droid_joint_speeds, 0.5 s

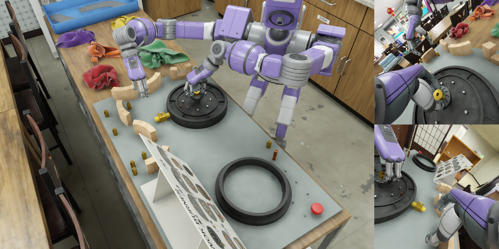R joints 86 83 -26 85 109 -86 -42, 482 -452 144, 0 0 -100, 71 71 0, 68, tips 15 5 124, 24 88 126, 6 88 125, -10 40 66. L joints 143 -9 -92 101 73 -64 66, 369 -256 104, -1 2 -100, -60 80 2, 27, tips 15 -25 124, 24 -67 126, 6 -68 125, -10 -40 66. Torso joints 258. Base. Camera 1280 175 967, -61 -32 -73, -43 90 -4

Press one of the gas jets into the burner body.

[0.00, 0.00, 0.00, 0.00, 0.00, 0.00, 0.00, 0.29, 0.000, 0.000, 0.000, 0.000, 0.000, 0.000, 0.000, 0.000, 0.000, 0.000, 0.000, 0.000, 0.00, -0.08, 0.03, 0.00, -0.09, -0.22, 0.32, 0.97, 0.009, -0.056, -0.026, -0.003, 0.023, -0.011, -0.002, 0.020, -0.011, 0.000, 0.000, -0.006, -0.001, 0.000, 0.000, 0.000]
